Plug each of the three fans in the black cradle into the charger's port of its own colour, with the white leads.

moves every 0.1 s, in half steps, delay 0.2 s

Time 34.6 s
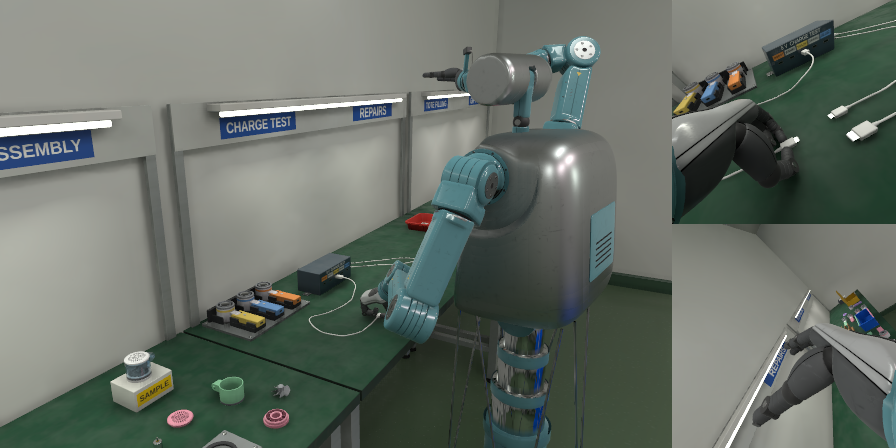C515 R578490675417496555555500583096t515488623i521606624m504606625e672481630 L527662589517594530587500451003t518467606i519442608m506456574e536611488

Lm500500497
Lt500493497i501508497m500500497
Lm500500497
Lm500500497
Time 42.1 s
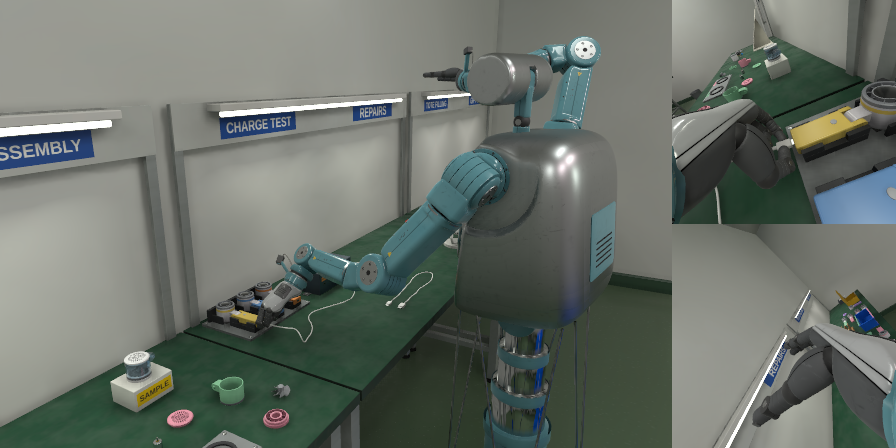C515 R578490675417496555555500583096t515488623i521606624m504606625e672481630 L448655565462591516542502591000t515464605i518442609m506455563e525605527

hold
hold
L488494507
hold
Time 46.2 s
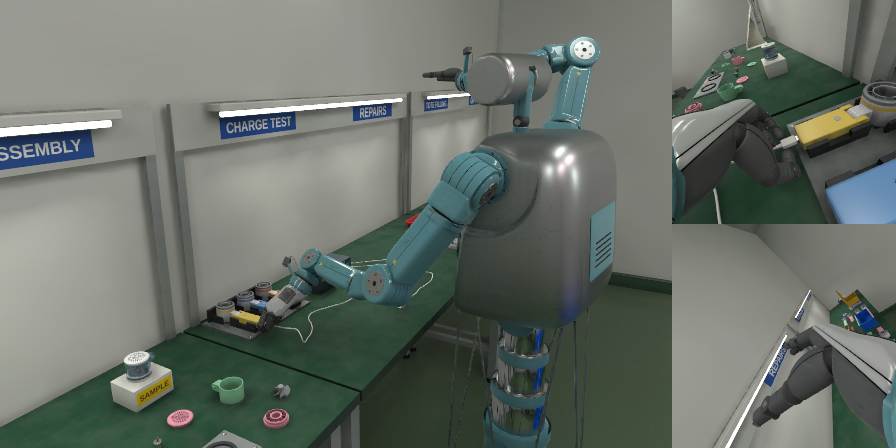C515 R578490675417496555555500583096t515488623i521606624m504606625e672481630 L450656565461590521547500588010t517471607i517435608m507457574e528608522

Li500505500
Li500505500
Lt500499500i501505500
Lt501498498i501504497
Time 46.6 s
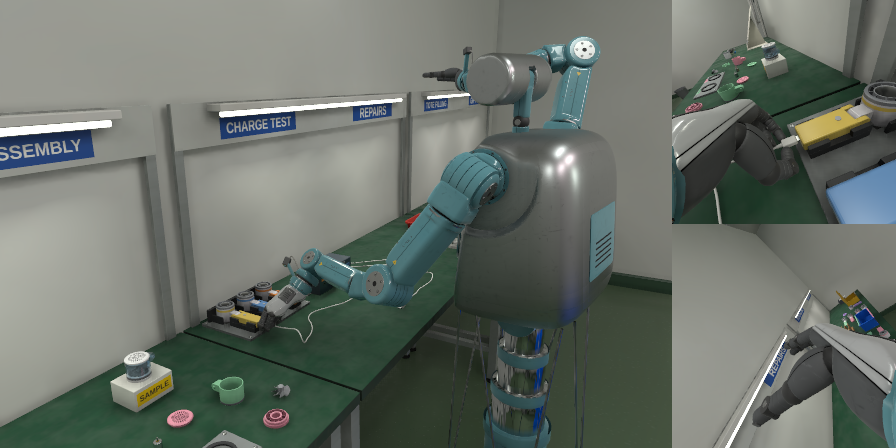C515 R578490675417496555555500583096t515488623i521606624m504606625e672481630 L450656564461590521547500588002t517466607i518441608m507457574e528608521

Lt502488492i503512491m500500498
Lt503479486i504519485m500500497
Lt503476485i504523484m500500497
Lm500500497
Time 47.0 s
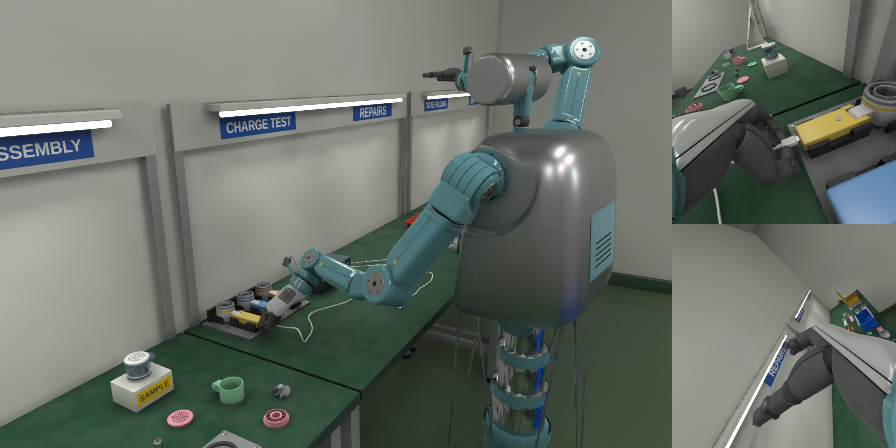C515 R578490675417496555555500583096t515488623i521606624m504606625e672481630 L450656564461590521547500588000t518465605i520444606m507457572e528608521

Lm500500497
L498500501t503477485m500500497
L497498503500498492500i505522484m500500497
L497496503497494485500
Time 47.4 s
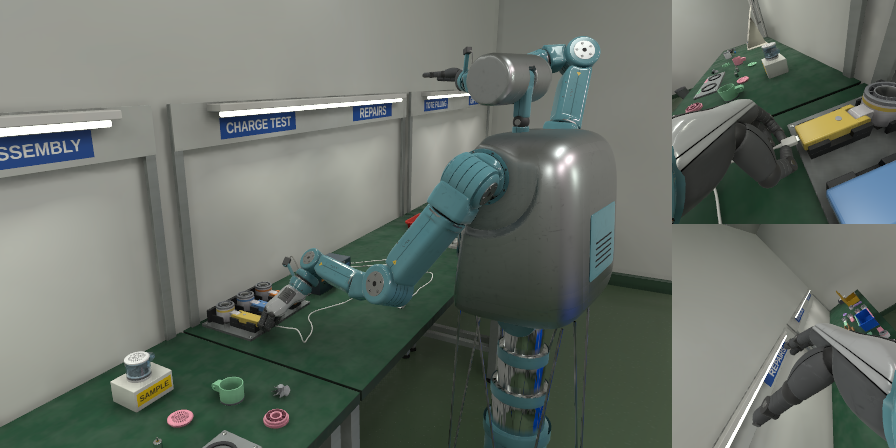C515 R578490675417496555555500583096t515488623i521606624m504606625e672481630 L450656564461590521547500588000t517464605i519444607m507456568e527608521

L495494505496492481500m500500497
L495494505498492481500
L494494507503492486500
L494496507504492493500m500499498
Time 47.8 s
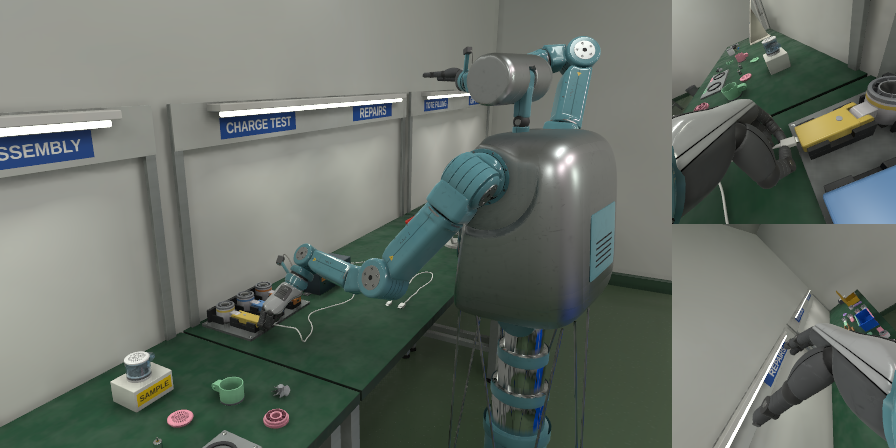C515 R578490675417496555555500583096t515488623i521606624m504606625e672481630 L450655564472594517542496591000t516464605i519444607m507456565e524605526

L492498506505492497500
L492498508504494499500
L494498509504496499500
hold
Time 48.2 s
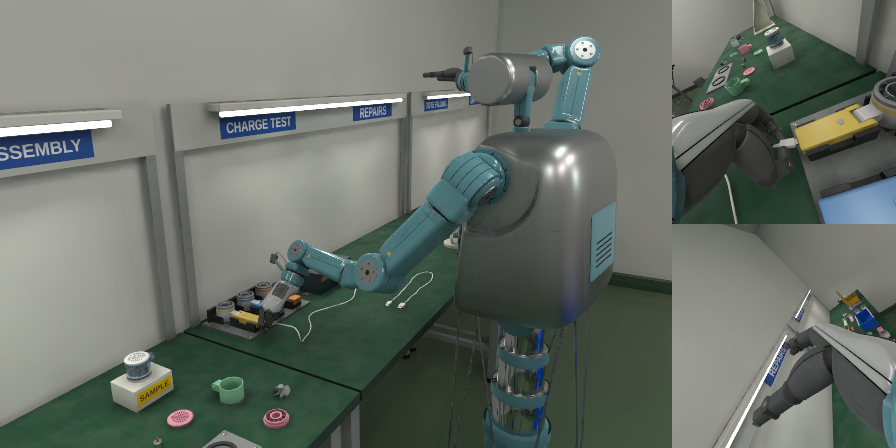C515 R578490675417496555555500583096t515488623i521606624m504606625e672481630 L449655564474595518536492593000t514463605i519444607m507455563e523603529

L494500507
hold
hold
L494500509504496501500
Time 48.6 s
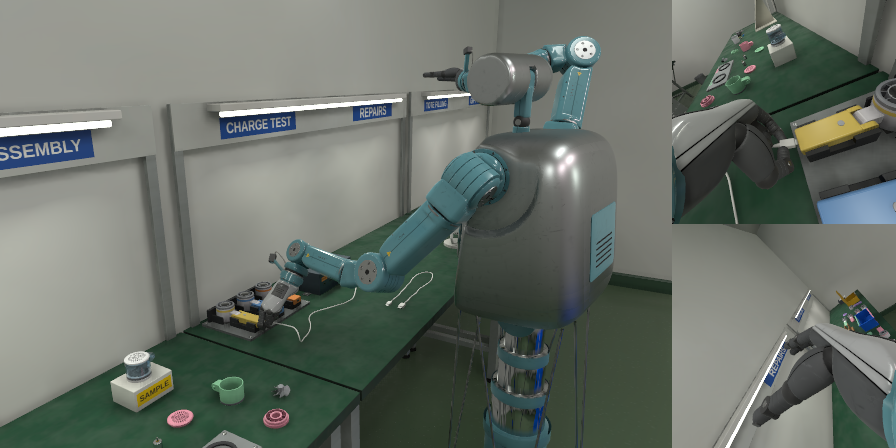C515 R578490675417496555555500583096t515488623i521606624m504606625e672481630 L449655564474595519535491593000t514463605i519444607m507455563e523603529

L493500511505492503500e493494504
L493500513507490506500
L491500512507492506500
L490498514505494503500
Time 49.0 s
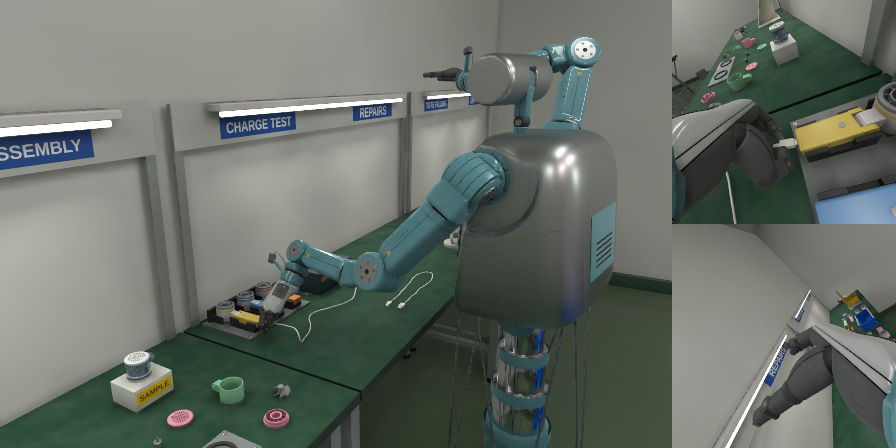C515 R578490675417496555555500583096t515488623i521606624m504606625e672481630 L449655565471594520531490595000t513463604i519444607m507455563e523603529

L489498514504496501500t509479486
L489498514504498501500
Lt508479486
hold
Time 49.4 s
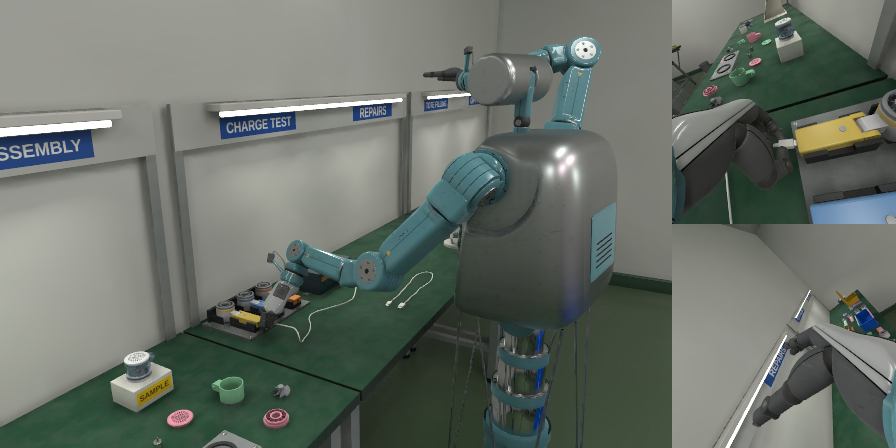C515 R579490675417496555555500583096t515488623i521606624m504606625e672481630 L449655565470593521527488596000t513463604i519444607m507455563e523603529

hold
L490498514503496503500
L490498516507492504500
L490498516507492504500
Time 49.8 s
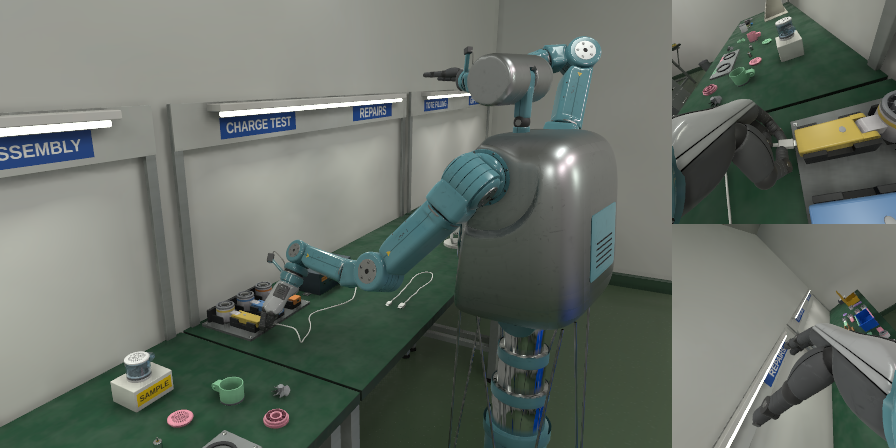C515 R579490675417496555555500583096t515488623i521606624m504606625e673481630 L449655565469593521526487596000t512462604i519444607m507455563e523603530

L490498518505494503500
hold
hold
hold
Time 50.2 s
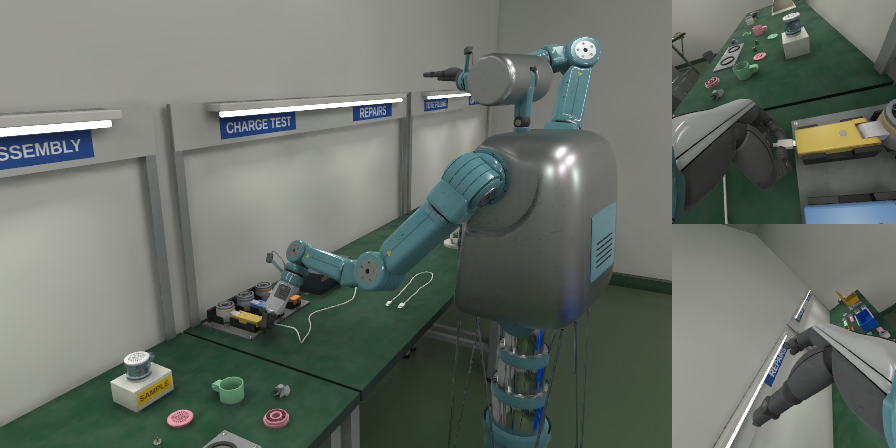C515 R578490675417496555555500583096t515488623i521606624m504606625e672481630 L449655565466591522521485597000t512462603i519443607m507455563e523603530

L488496516506498499500
L488496518511494498500
L488496518505494503500
L487496520499496506500
L487496520499498504500t510479488i506524483
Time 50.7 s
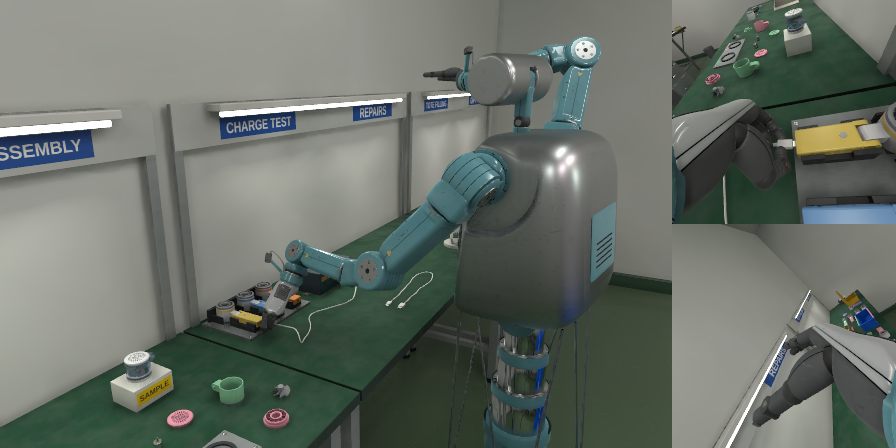C515 R579490675417496555555500583096t515488623i521606624m504606625e672481630 L448655565466591524517481597000t511461603i519443607m507455563e523603531

L488496518504500501500
hold
hold
hold
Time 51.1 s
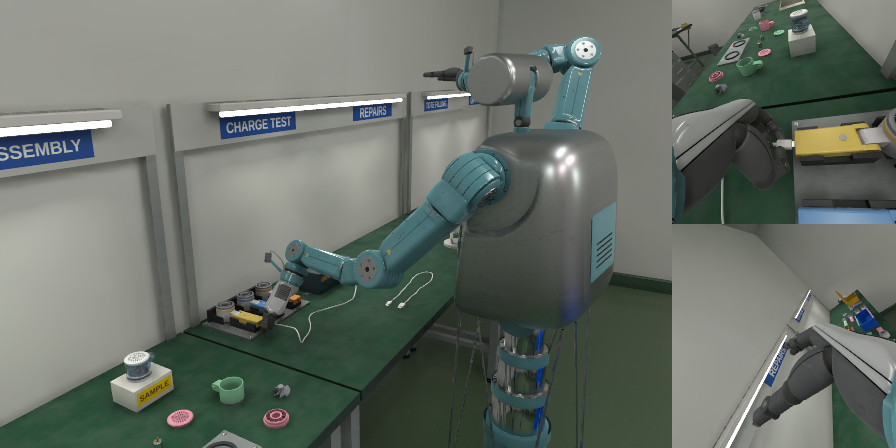C515 R579490674417496555555500583096t515488623i521606624m504606625e672481630 L448655566463590522515482597000t510461603i519443607m507455563e523602532

L489498520506500499500
L489498520511496498500
L487496522508494502500
L487496522501494506500
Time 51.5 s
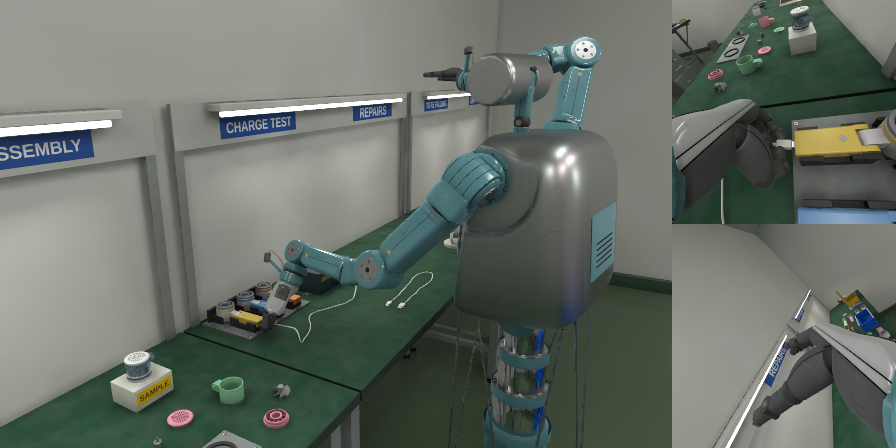C515 R579490674417496555555500583096t515488623i521606624m504606625e672481630 L448655566464590524513479597000t510461603i519443607m507455563e523602532

L487496522501498504500
L487496522504500501500
hold
hold
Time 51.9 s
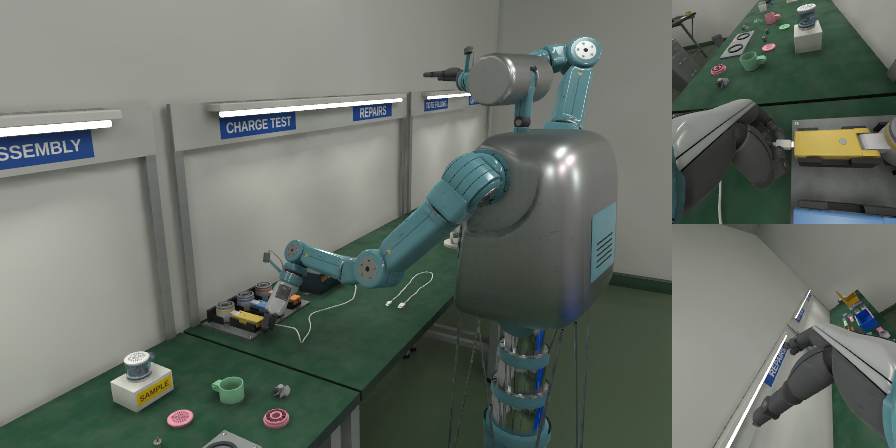C515 R579490674417496555555500583096t515488623i521606624m504606625e672481630 L448655566461589523509479597000t509460602i519443607m507455563e523602533

hold
L487496522506500501500
L486496523506498501500
hold
L487494522503500503500
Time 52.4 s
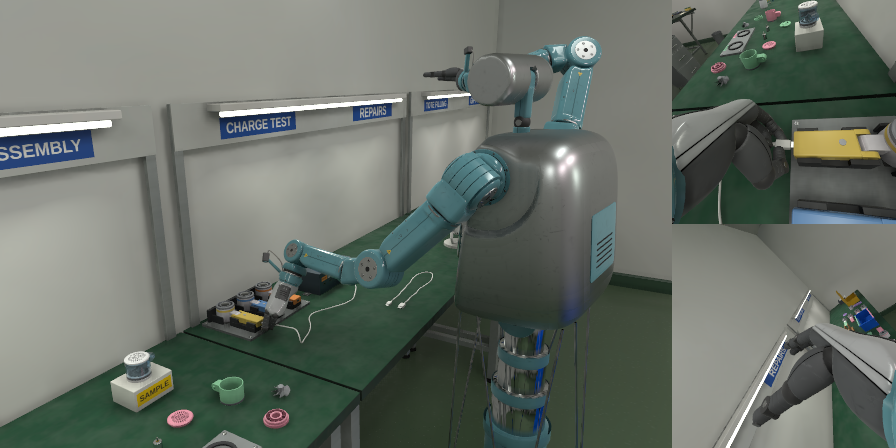C515 R579490674417496555555500583096t515488623i521606624m504606625e672481630 L448656566461589524508477597000t509460602i519443607m507455563e523602533

L487494522
hold
hold
L493498511
L500500502t511481489
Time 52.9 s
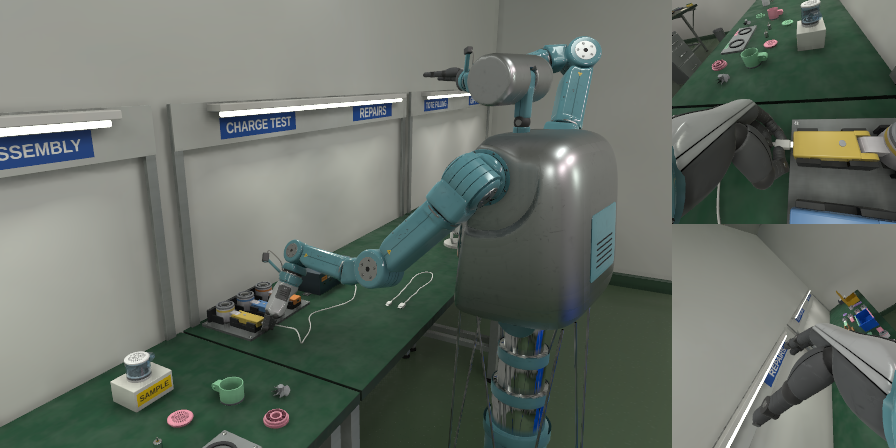C515 R579490674417496555555500583096t515488623i521606624m504606625e672481630 L448656566460589524507477597000t509460602i519443607m507455563e523602533

L500500502t510487493i504518488m500500502
L497500503t508499501i501503497m500501507
Lt505508503i499493500m500501508
Lt506510504i499491500
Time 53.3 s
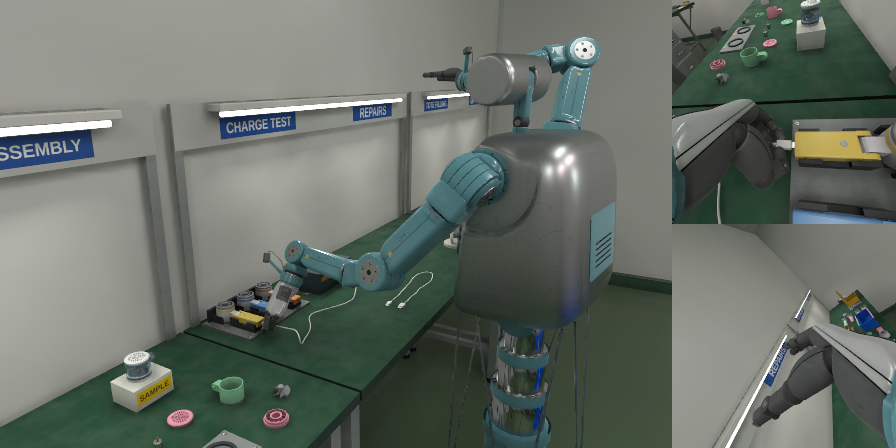C515 R578490675417496555555500583096t515488623i521606624m504606625e673481630 L448656566460588525508476597000t510461603i519443608m507456564e524603531

Lt507510503i499492500m500500503
Lt504505501i499496500m499500504
Li499500500
L500498502i500501500m500500502
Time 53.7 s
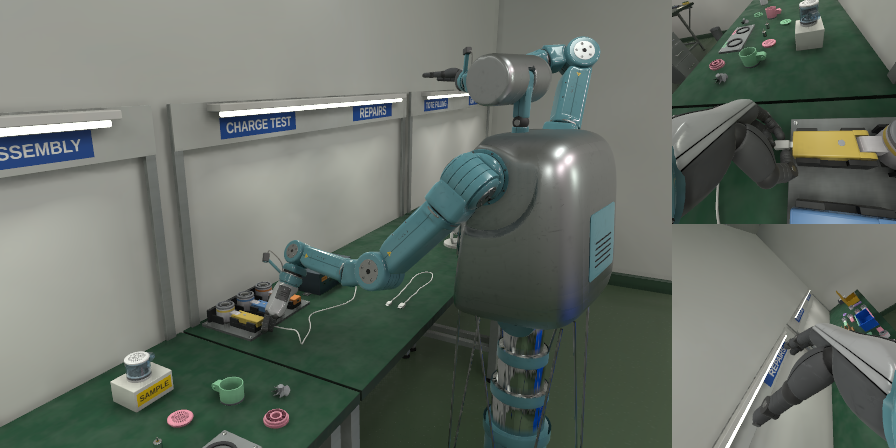C515 R578490675417496555555500583096t515488623i521606624m504606625e672481630 L448656566460588525508476597010t516471606i518434607m507457572e524603532

L502500500t502501500
L502500499
L502500499t502501500
hold
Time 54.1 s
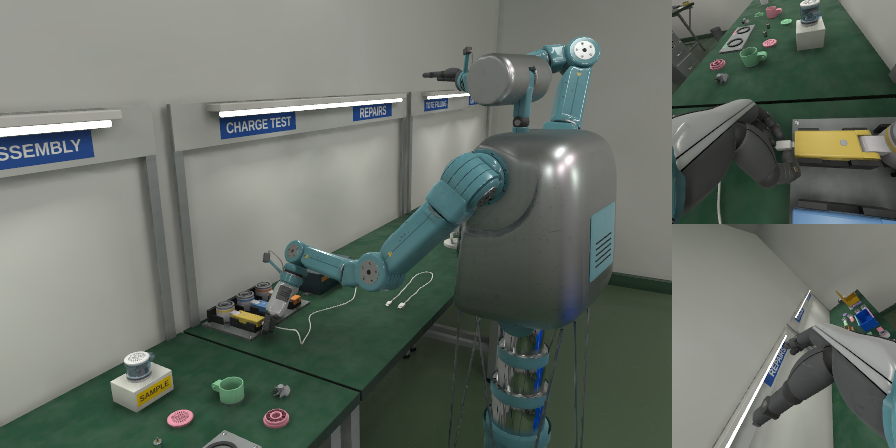C515 R578490675417496555555500583096t515488623i521606624m504606625e672481630 L448656566460588525508476597011t518472606i518434608m506457574e524604531

hold
hold
L502500499495510503500
L503500497490520508500t500500501
L503502497485526511500t499499500
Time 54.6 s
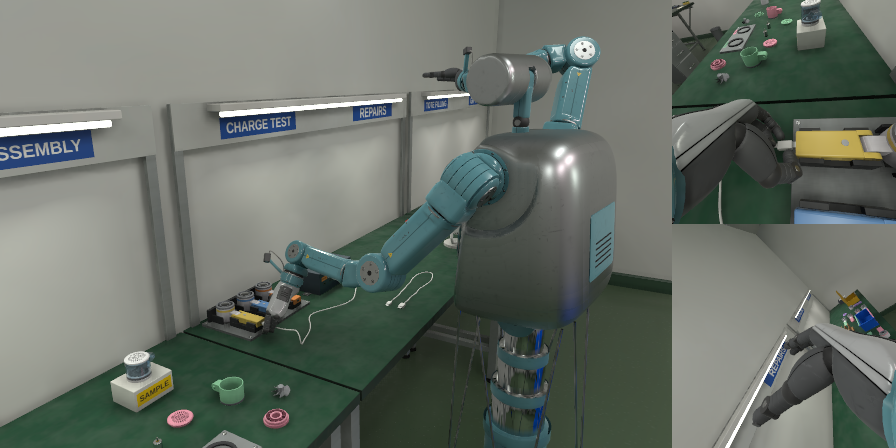C515 R578490675417496555555500583096t515488623i521606624m504606625e673481630 L448656566460588525509476597011t519472606i518435608m506457574e525604530

L503502497485528513500
L503502497485530513500
L503502497485530513500
L503502497485528511500t499500500
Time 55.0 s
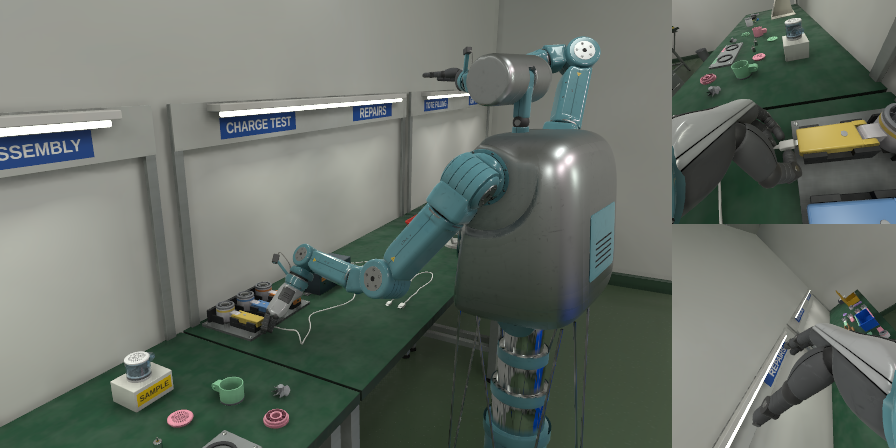C515 R578490675417496555555500583096t515488623i521606624m504606625e672481630 L449656565457587524529488595011t518472606i518435608m506457574e527608524

L503502497488524509500
hold
L500500500498504501500
hold
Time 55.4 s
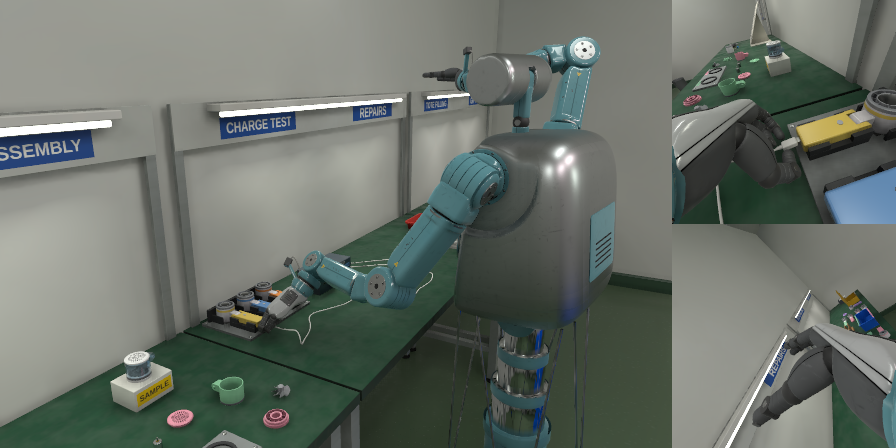C515 R578490675417496555555500583096t515488623i521606624m504606625e673481630 L450656564455586524547500588011t517471606i518435608m506457574e529610519

Lt500495500i500505500
hold
Li500505500
Li500505500
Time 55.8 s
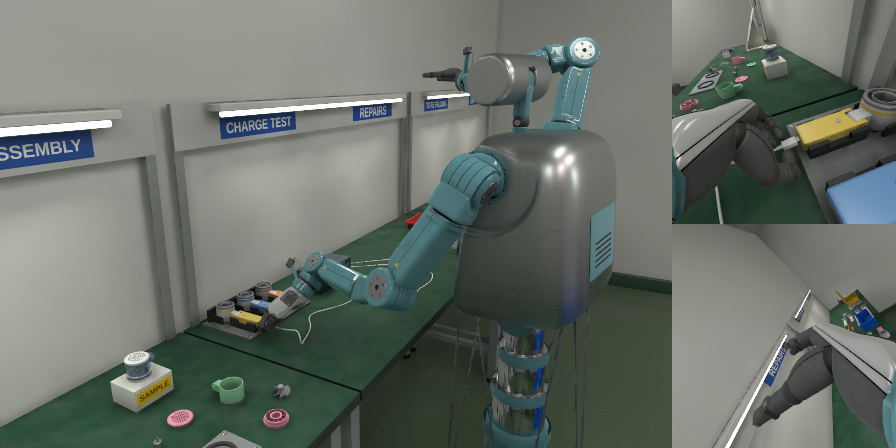C515 R578490675417496555555500583096t515488623i521606624m504606625e673481630 L450656564455586524547500588007t517469607i518437608m506457574e529610519

Lt500499500i500505500
Li500505500
Lt501493496i502508495m500500499
Lt502483490i503515489m500500497
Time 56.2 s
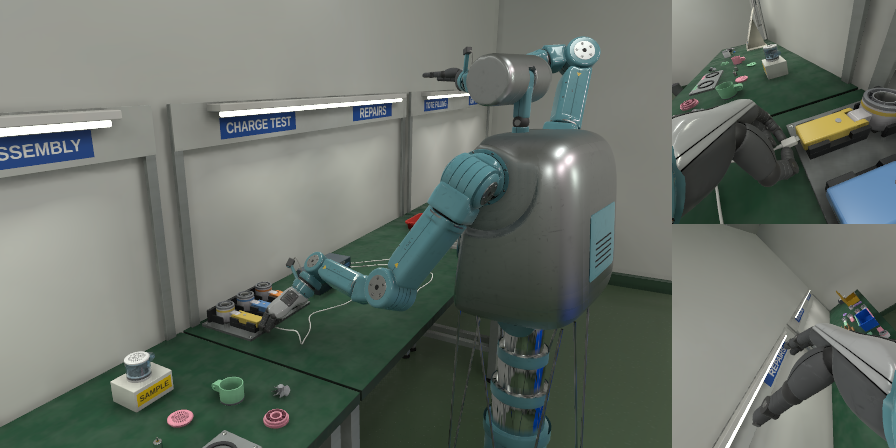C515 R578490675417496555555500583096t515488623i521606624m504606625e672481630 L450656564455586524547500588003t517467607i518442608m506457574e529610519

Lt503476484i505521483
Lt504476484i505523483m500500497
Lm500500497
Lt504478486m500500497
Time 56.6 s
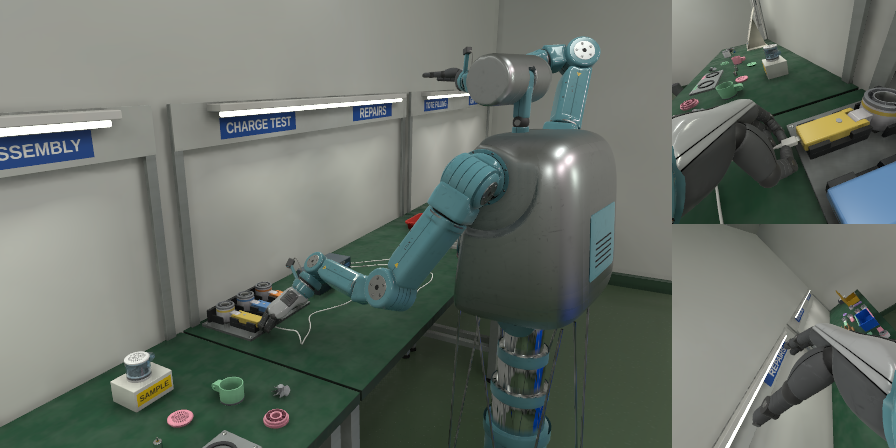C515 R578490675417496555555500583096t515488623i521606624m504606625e672481630 L449656564456586524547500588000t517464605i519443607m506457572e529610519

L498498501499500496500i505522484m500500497
L498496501495496486500m500500497
L495494503492494480500
L493492504492492473500i505523483m500500497
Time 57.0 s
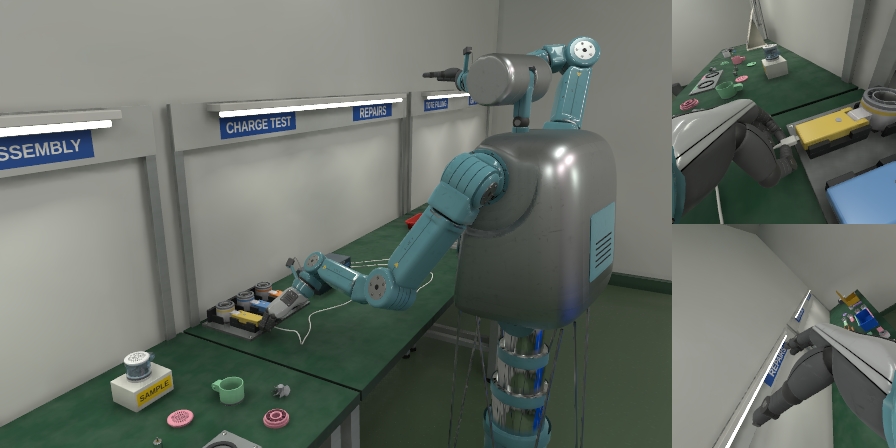C515 R578490675417496555555500583096t515488623i521606624m504606625e673481630 L450656564458588523547500588000t517463605i519443607m507457568e528609521

L493490504495492476500
L492492506500490484500
L492496506504490491500m500499498
L492496506505492495500
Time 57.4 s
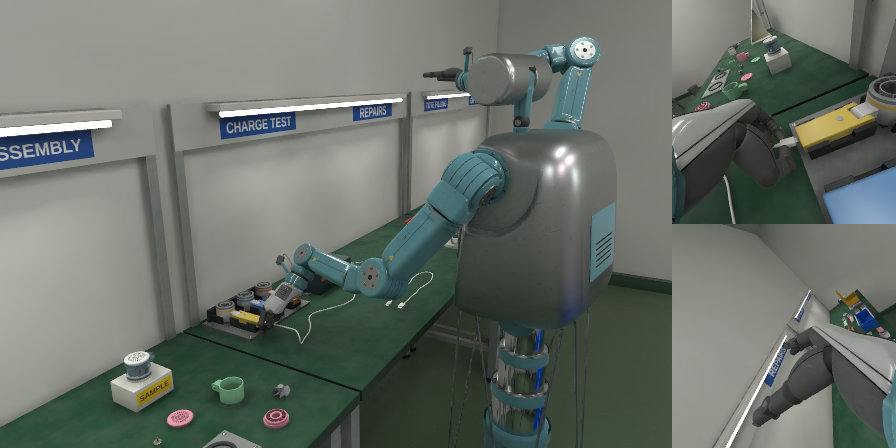C515 R578490675417496555555500583096t515488623i521606624m504606625e672481630 L450655564472594517541496591000t516463605i519443607m507457565e524605527

L490496506505494497500
hold
L492498506
hold
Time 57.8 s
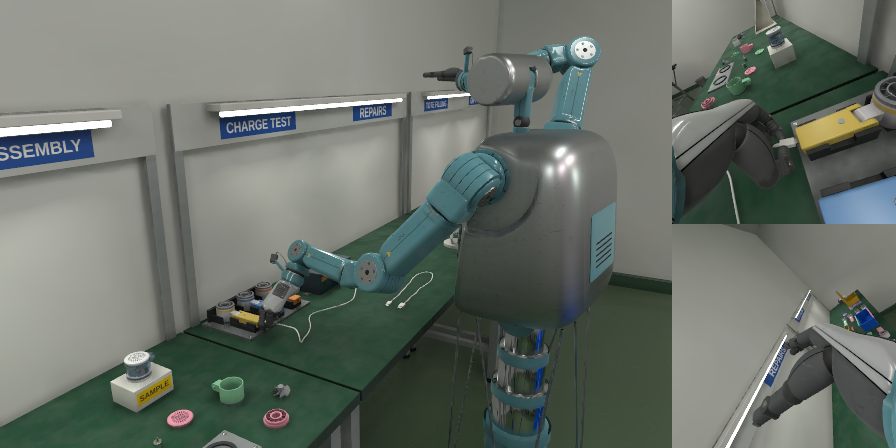C515 R578490675417496555555500583096t515488623i521606624m504606625e672481630 L449655564474595518536492593000t514463604i519443607m507456563e523603529

hold
L494498509503496503500
L493500511507492506500
L491500510507490506500
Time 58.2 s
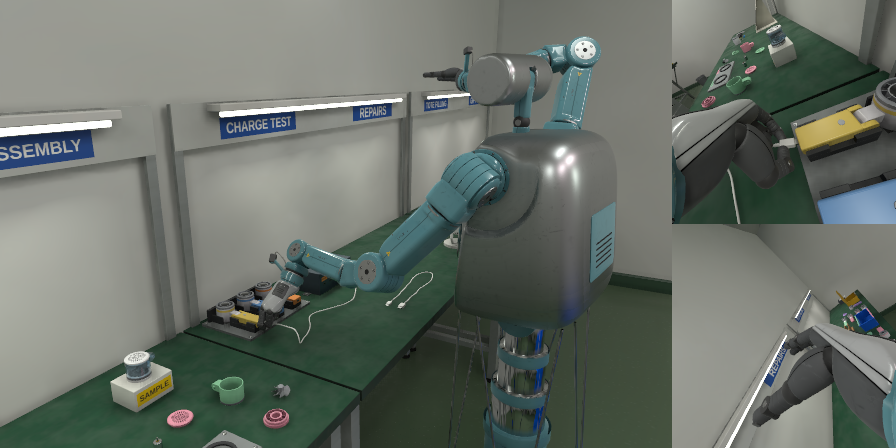C515 R578490675417496555555500583096t515488623i521606624m504606625e672481630 L449655564474595518534492594000t514463604i519443607m507456563e523603529

L491498512507490504500
L489498512505492503500
L489498512503496503500
L489496512
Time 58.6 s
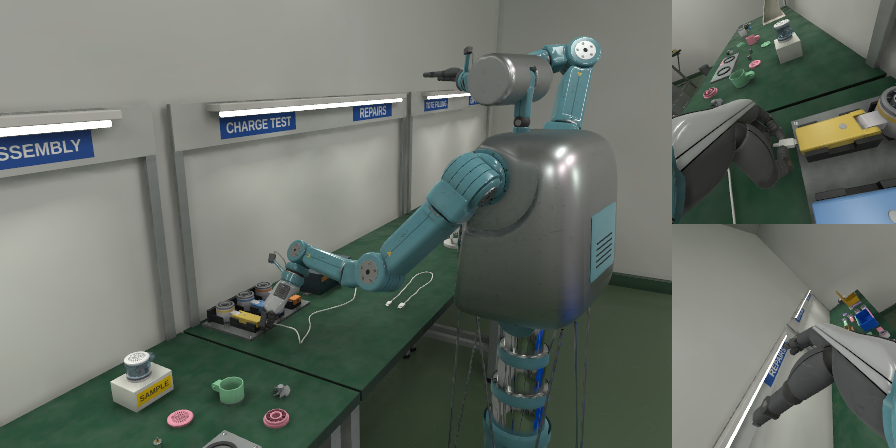C515 R578490675417496555555500583096t515488623i521606624m504606625e672481630 L449655565470593520528489595000t514462604i519443607m507456563e523603530

hold
Lt509479487i505523483m500499500
hold
hold
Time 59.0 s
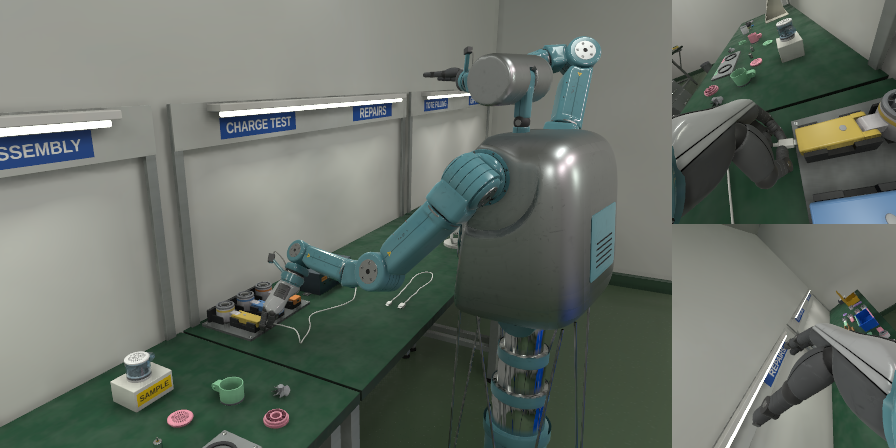C515 R578490675417496555555500583096t515488623i521606624m504606625e672481630 L449655565469593520527489596000t513462604i519443607m507455563e523603530

L489498512505498503500
L489498514509494506500
L487498513509494506500t507480487
L486496515507496506500
L486496515503498503500
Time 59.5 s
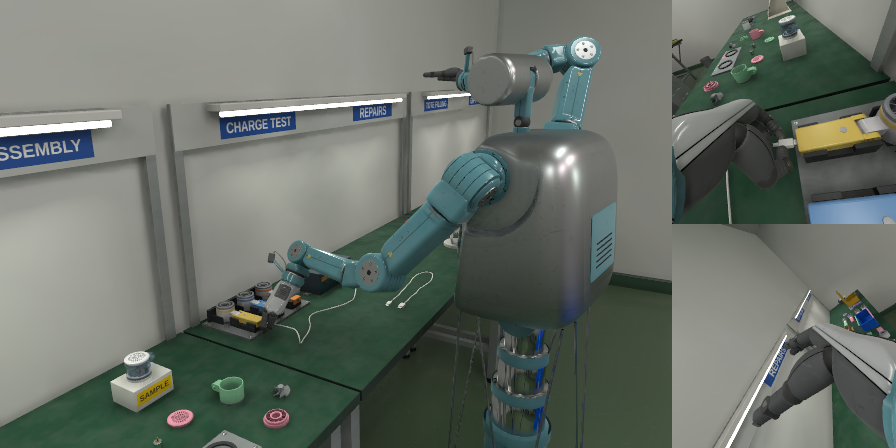C515 R579490675417496555555500583096t515488623i521606624m504606625e673481630 L449655565466592522524486596000t513462603i519443607m507455563e524604530

hold
hold
hold
L490498514504498501500
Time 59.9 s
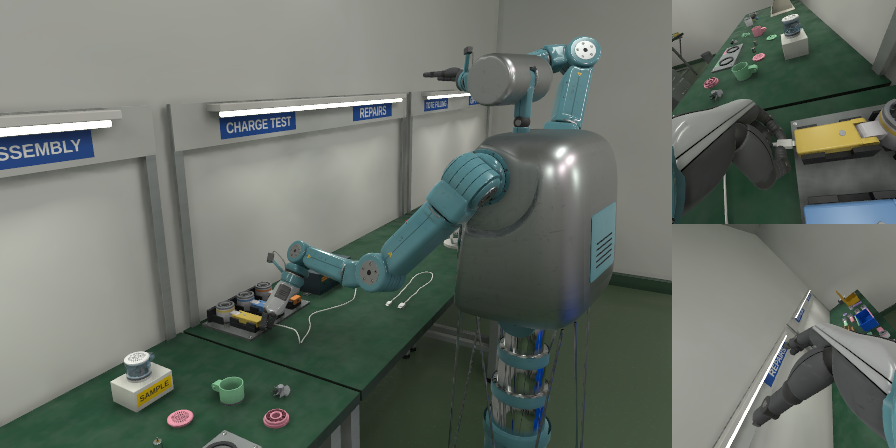C515 R578490675417496555555500583096t515488623i521606624m504606625e672481630 L448655565465591522522485596000t511461603i519443607m507455563e524604530

L490498516505494503500
L488496518507494504500
L488496518507494504500
L488496518506496501500
L488496518504498501500
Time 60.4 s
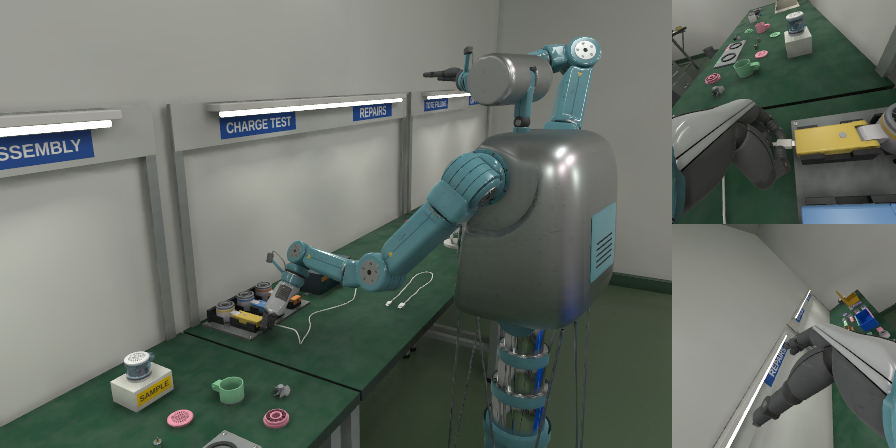C515 R579490675417496555555500583096t515488623i521606624m504606625e672481630 L448655566463590523518482597000t510461602i519443607m507455563e524604531

L488496518
Lt510481489i505524483
hold
hold
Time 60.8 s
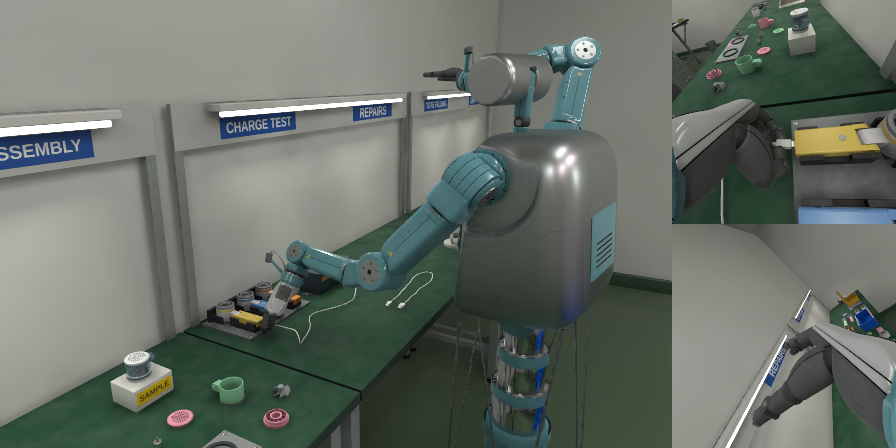C515 R579490675417496555555500583096t515488623i521606624m504606625e672481630 L448656566462589523515481597000t510460602i519443607m507455563e524603532

L488496518506498499500e486486507
L487494520509496498500
L487494520504496501500
L487496520497498503500
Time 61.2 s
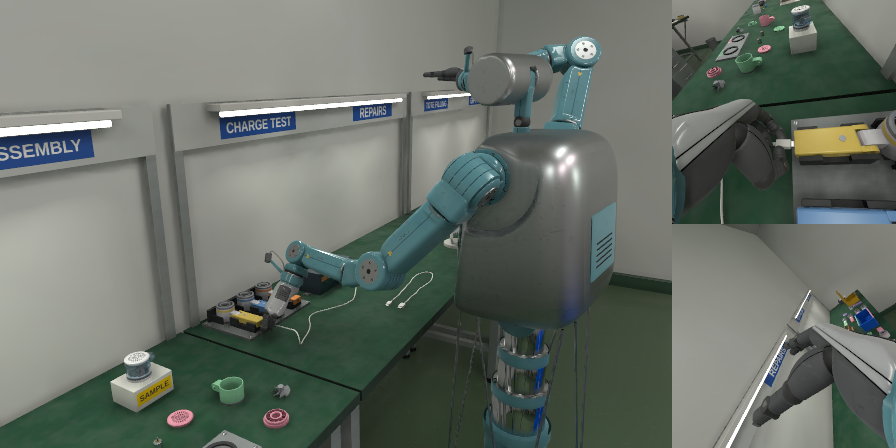C515 R579490674417496555555500583096t515488623i521606624m504606625e672481630 L448656566462589525513479597000t509460602i519443607m507455563e523603531

L487496520
L487494520504502501500
hold
hold
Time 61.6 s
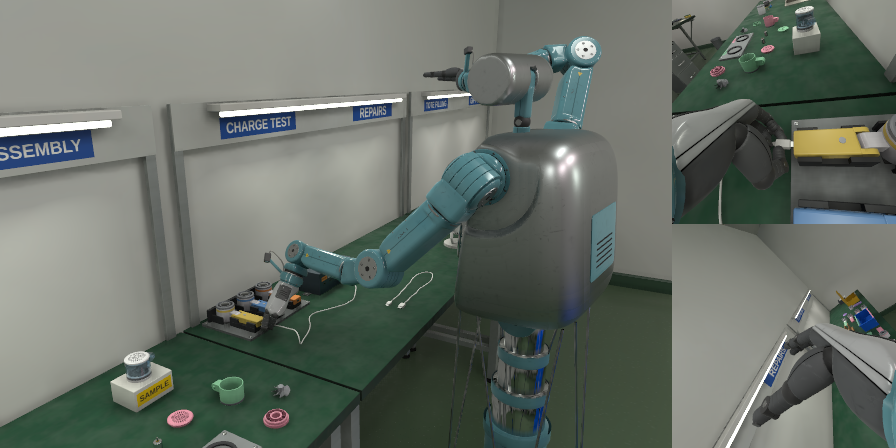C515 R579490675417496555555500583096t515488623i521606624m504606625e672481630 L448656566461589523511480597000t509460602i519443607m507455563e523602532

hold
L487496522504498501500
L487496522506496501500
L487494522506496501500
hold
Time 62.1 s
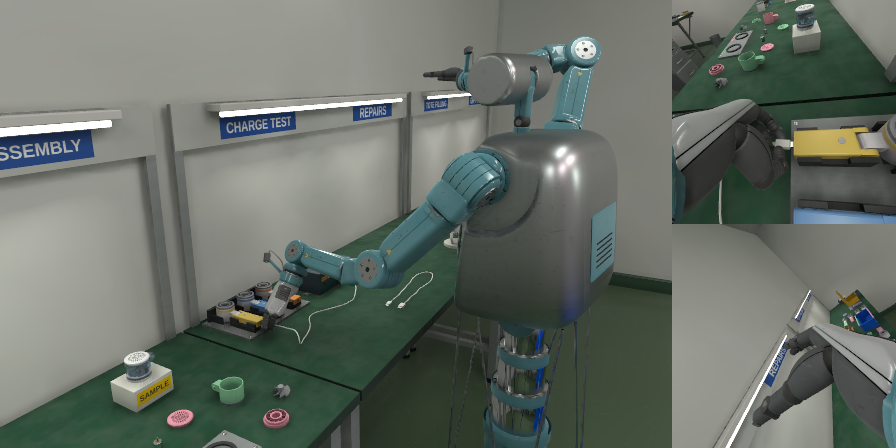C515 R579490674417496555555500583096t515488623i521606624m504606625e672481630 L448656566461589524509478597000t509460601i519443607m507455563e523602533

hold
L493498511
L500500502
L500500500500502500500t509488494i503518488m500501502
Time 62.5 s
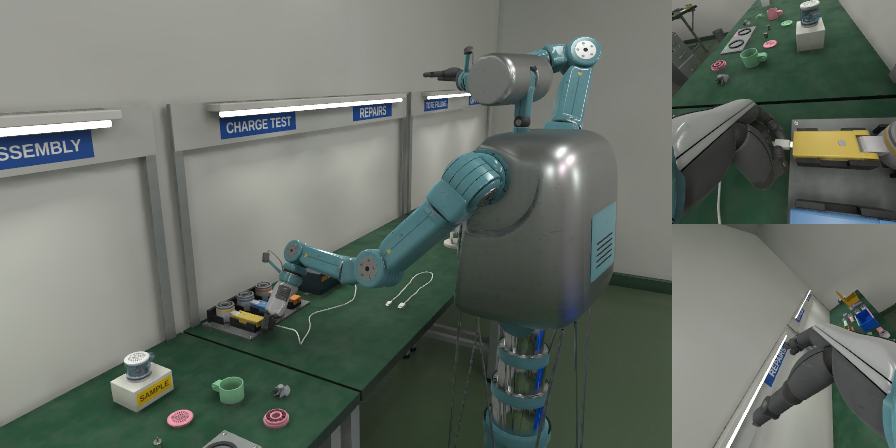C515 R579490674417496555555500583096t515488623i521606624m504606625e672481630 L448656566460588524507477597000t509459601i519443607m507455563e523602532

Lt508500502i501504497m500502507
Lt505509504i499493500m500501507
Lt506510504i499491500m500501509
Lt507510503i498492500m500500504
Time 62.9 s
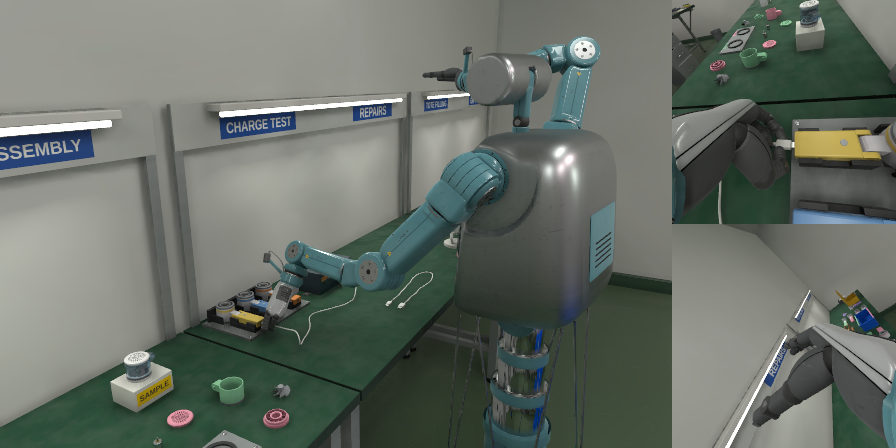C515 R578490675417496555555500583096t515488623i521606624m504606625e673481630 L448656566460588525509477597000t511462603i519442608m507456567e524603531

Lt504505501i498496500m500500505
Li499500500m500500502
hold
L500500500
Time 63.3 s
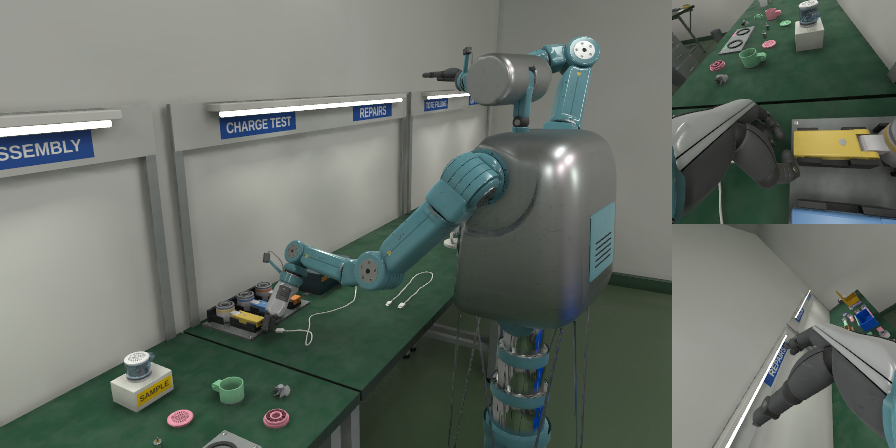C515 R578490675417496555555500583096t515488623i521606624m504606625e672481630 L448656566460588525509477597011t517471606i517434608m507457574e524603531

L504500499t502501501
hold
hold
L500500498t499499500
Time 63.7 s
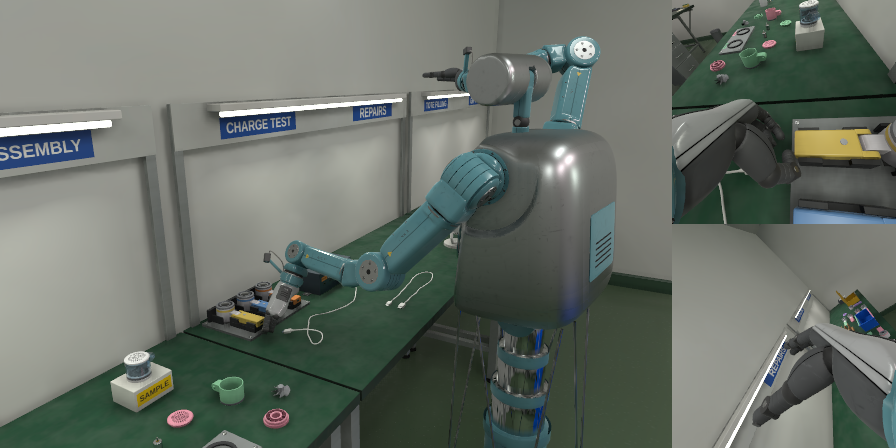C515 R578490675417496555555500583096t515488623i521606624m504606625e672481630 L448656566460588525509477597011t518472607i517435608m507457575e524603531

hold
Lt499499499
hold
hold
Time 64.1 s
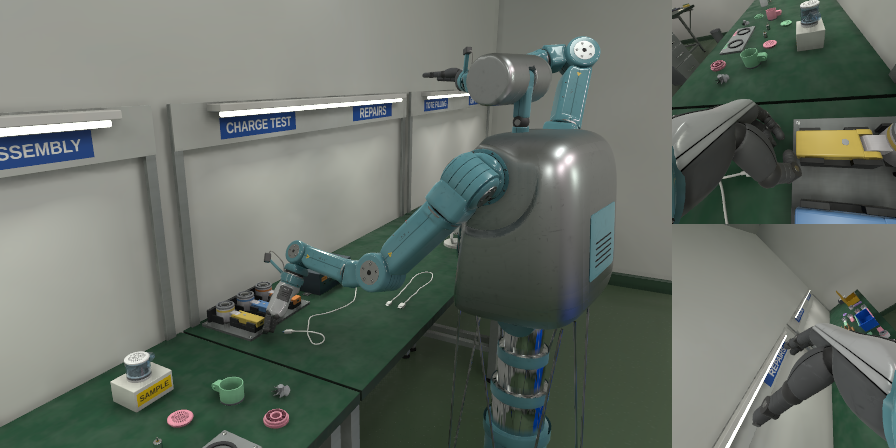C515 R578490675417496555555500583096t515488623i521606624m504606625e672481630 L449656566460588525509477597011t518471607i517435608m507457575e524604531

hold
hold
hold
hold
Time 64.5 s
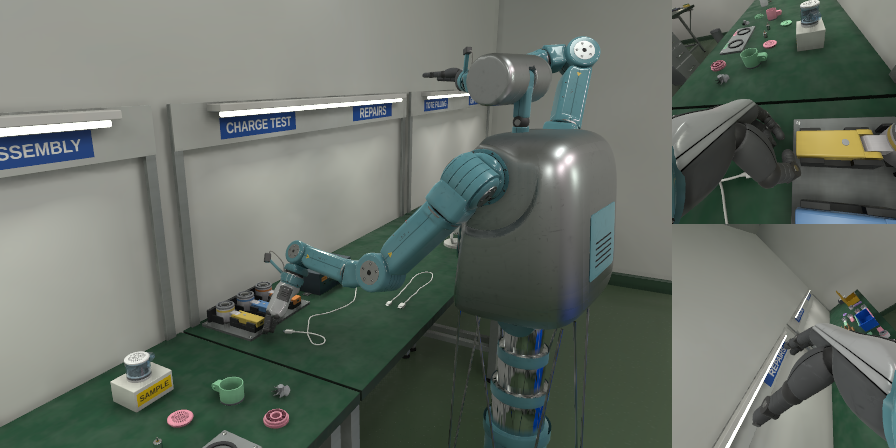C515 R578490675417496555555500583096t515488623i521606624m504606625e672481630 L449656566460588525509477597010t518471606i517435608m507457575e524604531

hold
hold
hold
hold
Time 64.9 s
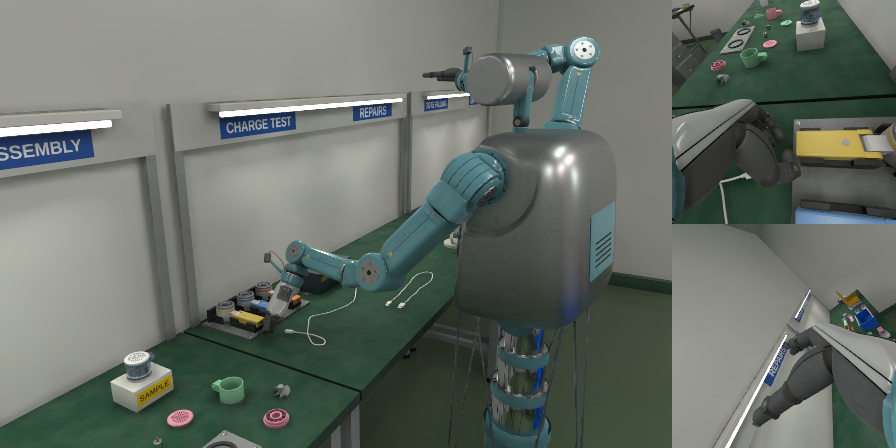C515 R578490675417496555555500583096t515488623i521606624m504606625e672481630 L449656566460588525509477597010t518471606i517435608m507457575e524604531

hold
hold
hold
hold
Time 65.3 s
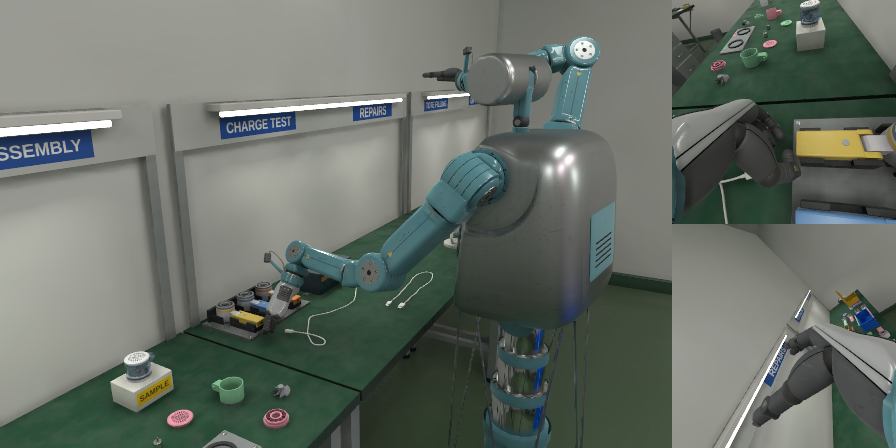C515 R578490675417496555555500583096t515488623i521606624m504606625e672481630 L449656566460588525509477597010t518471606i517435608m507457575e524604531

hold
L500490490498498500500
L501478478496498499500
L503460462494496499500
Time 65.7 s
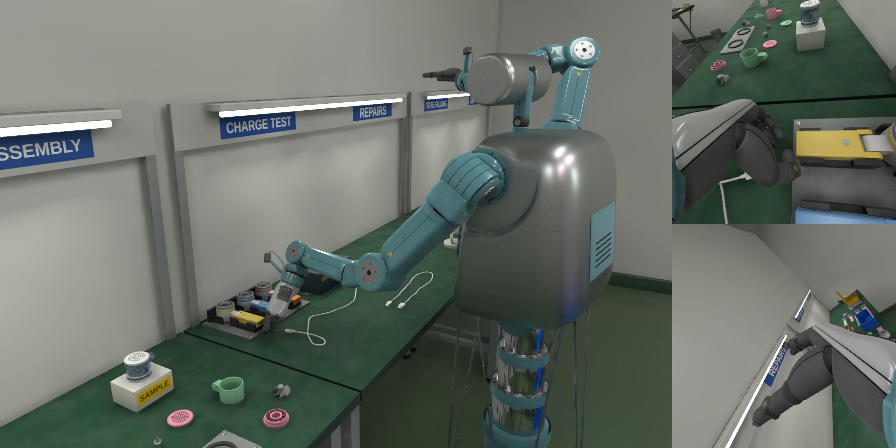C515 R578490675417496555555500583096t515488623i521606624m504606625e672481630 L449656565460588524508477597010t518471606i517435608m507457575e524604530

L504446448492494498500
L503436437490492498500
L504436431491492496500
L503442427491492496500
